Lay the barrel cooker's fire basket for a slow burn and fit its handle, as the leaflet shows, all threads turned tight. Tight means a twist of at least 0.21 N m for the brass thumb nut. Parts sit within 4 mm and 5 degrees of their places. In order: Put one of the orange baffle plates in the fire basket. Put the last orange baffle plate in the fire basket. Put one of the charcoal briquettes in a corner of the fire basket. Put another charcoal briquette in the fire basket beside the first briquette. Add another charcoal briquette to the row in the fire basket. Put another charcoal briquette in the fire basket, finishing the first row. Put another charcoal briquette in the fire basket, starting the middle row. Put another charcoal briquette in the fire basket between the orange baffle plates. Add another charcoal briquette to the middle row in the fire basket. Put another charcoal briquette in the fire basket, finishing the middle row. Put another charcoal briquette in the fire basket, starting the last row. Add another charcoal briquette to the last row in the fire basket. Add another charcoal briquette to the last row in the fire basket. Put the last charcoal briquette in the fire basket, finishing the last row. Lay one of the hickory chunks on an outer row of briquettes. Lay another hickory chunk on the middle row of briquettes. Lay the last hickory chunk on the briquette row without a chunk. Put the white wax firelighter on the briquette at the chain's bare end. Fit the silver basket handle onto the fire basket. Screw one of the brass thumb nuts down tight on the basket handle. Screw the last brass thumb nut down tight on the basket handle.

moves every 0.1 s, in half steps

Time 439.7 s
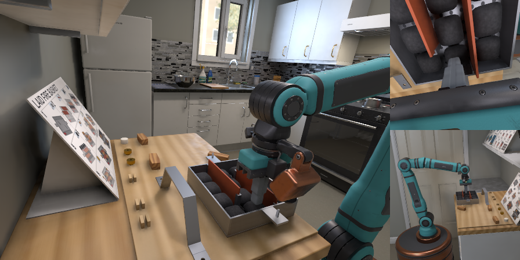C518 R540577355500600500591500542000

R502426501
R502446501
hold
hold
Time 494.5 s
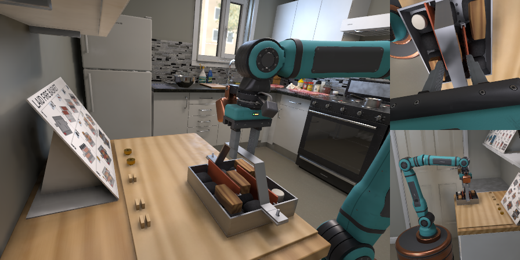C518 R532558373499600500409499458043

R497470503
R483448508500498500500
R443442524500490500500
R398458543500484500497
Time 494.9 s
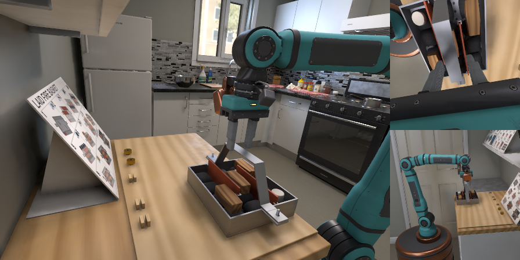C518 R528552375499600499410499456043

R359478559500478500500
R340492569502476501500
R333496573502474501500
R331498575502474501500
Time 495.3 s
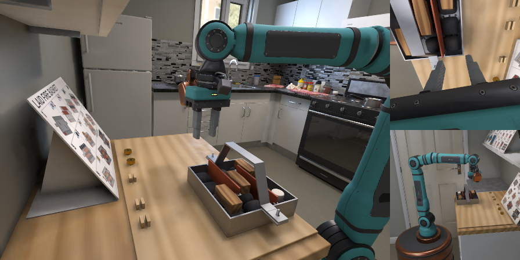C518 R505550385499600499416499445040

R330500575502474501500
R328502574502474501500
R330504574502474501500
R331510573500476500500
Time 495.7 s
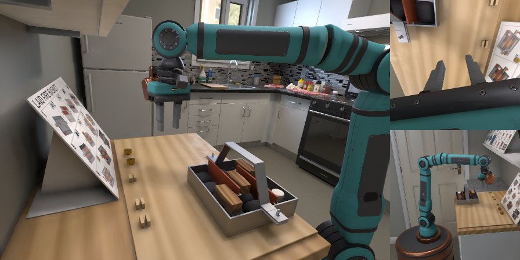C518 R479550396500600500425500434040

R340536569500478500500
R353566565500480500500
R381606553
R409634540501492501500
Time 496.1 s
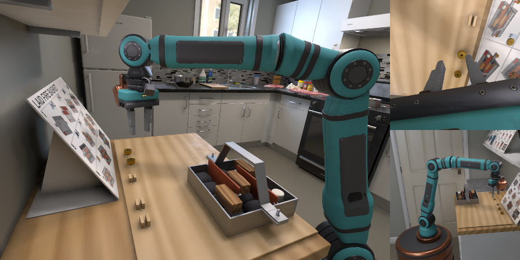C518 R457561405500600499431500427040

R437636527
R458618517
R476580509
hold
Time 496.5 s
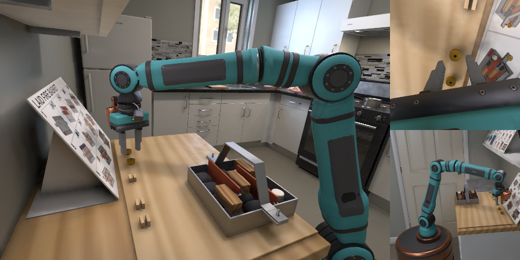C518 R450577408500600500432500427040

hold
hold
hold
hold
R504512499
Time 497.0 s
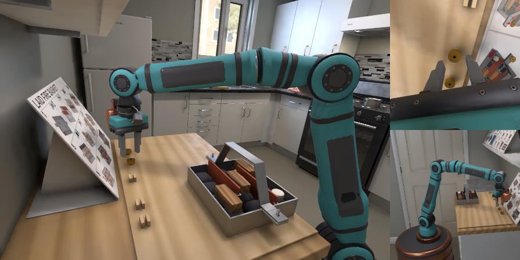C518 R450579408500600500432500427040

R504526499500498500500
R504538499
R503540497
R503532497
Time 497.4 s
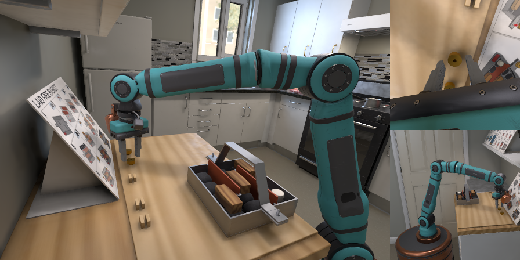C518 R450584408500600500433500426040

R504522499
hold
hold
R501500499
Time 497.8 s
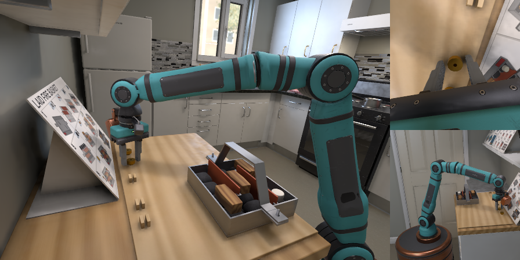C518 R450587408500600500433500426040

R501498499500500500471
hold
hold
hold
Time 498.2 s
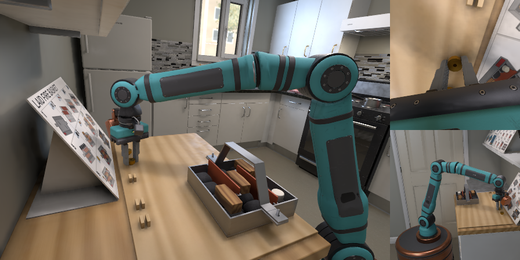C518 R450587408500600500433500426025

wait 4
R503496497
hold
hold
R503468497
R504436499500498500500
R517394498500486500500
R536372497500472500500
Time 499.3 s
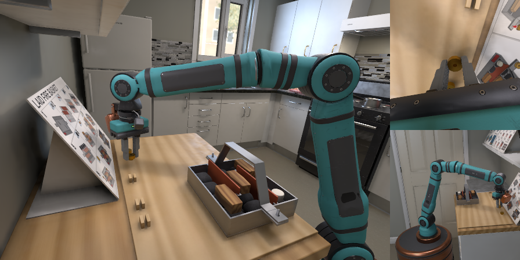C518 R451581408500600500434500425025

R563388495500448500500
R587418496500426500500
R602456495500410500500
R613480494502402499500
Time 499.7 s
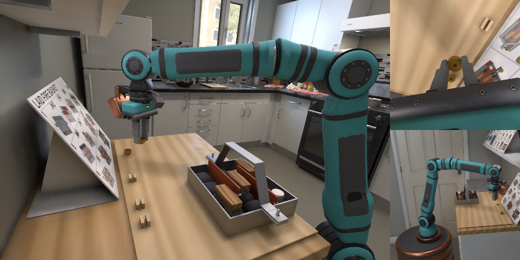C518 R461567408500600500460500408025

R615492494500400500500
R617498494500400500500
R616498493500398500500
R616500494500398500500
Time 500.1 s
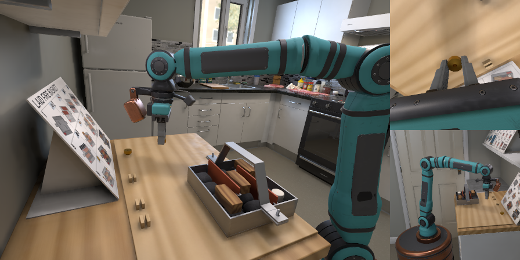C518 R476566407500600500505500400025

R616500493500398500500
R615500494500398500500
R616500495500398500500
R616500494501398498500
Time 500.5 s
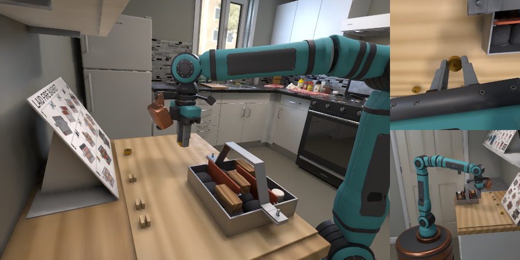C518 R493567406499600500555500416025

R618500494501400498500
R613500494501402499500
R599506494500414500500
R579512496500432500500
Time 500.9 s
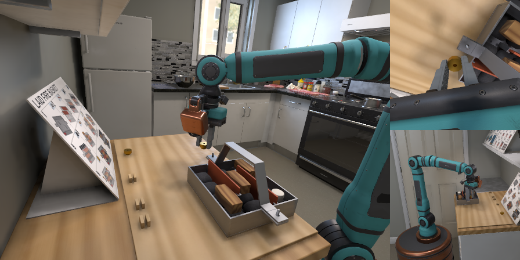C518 R512567405499600500592501460025

R551512497499456498500
hold
hold
R506498501500496500500
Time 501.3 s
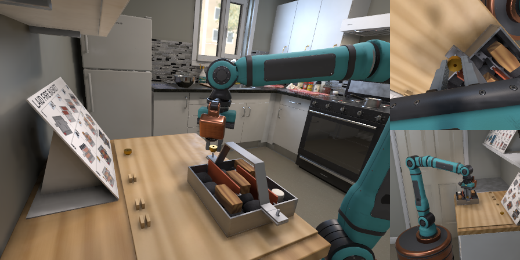C518 R518569405500600500598500478025

hold
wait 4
R500498500
hold
hold
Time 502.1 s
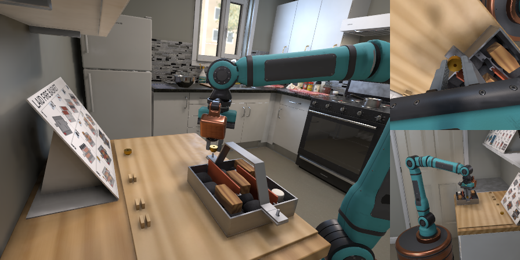C518 R518569405500600500598500479025

R500502500
R500506502
R500510502
R502512502
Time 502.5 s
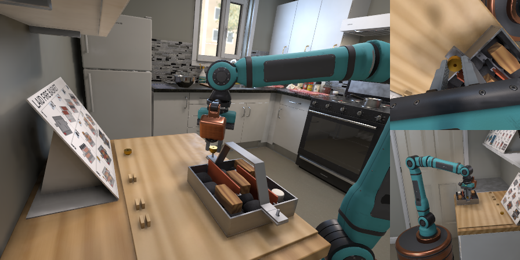C518 R518570405500600500598500479025

R502514500
R502516500
R500516500
R502512500
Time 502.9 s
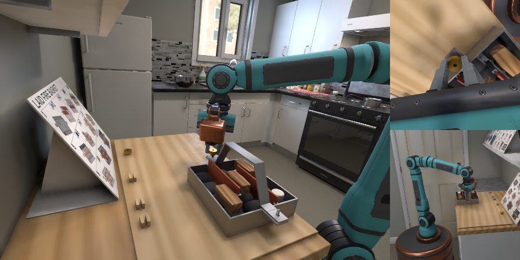C518 R518572405500600500598500479025

hold
hold
hold
R500502500500546500500
R502502500500594500500
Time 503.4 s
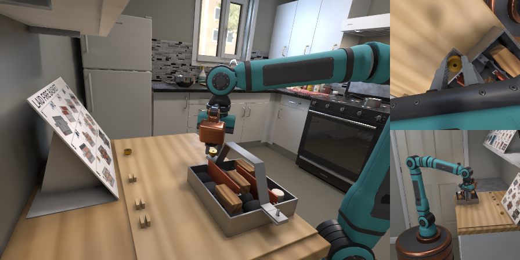C518 R518573405500600500597500476025

R502502500500634500500
R502502499501652502500
R503502501501658502500
R501502501500662500500
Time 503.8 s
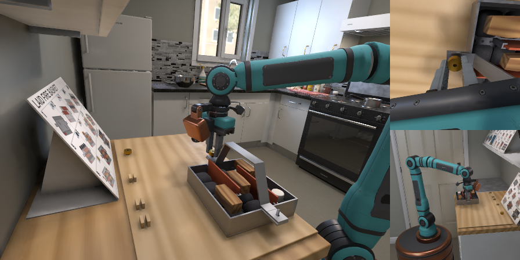C518 R518573405500600500558500418025

R502502501500662500500
R502502501500664500500
R502502500500662500500
R502502500500664500500
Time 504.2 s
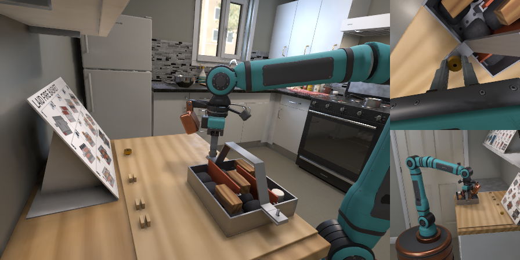C518 R518573405500600500478500402025

R502502500500662500500
R502502499500664500500
R503502500500662500500
R502502501500662500500
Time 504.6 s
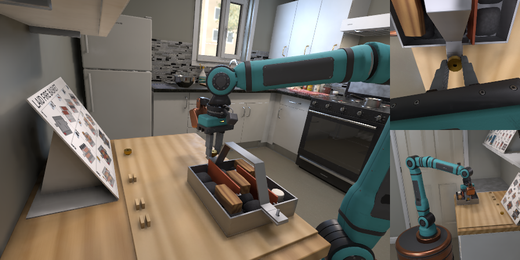C518 R518573405500600500418500442025

R502502501500662500500
R502502501500664500500
R502502500500664500500
R502502500500664500500
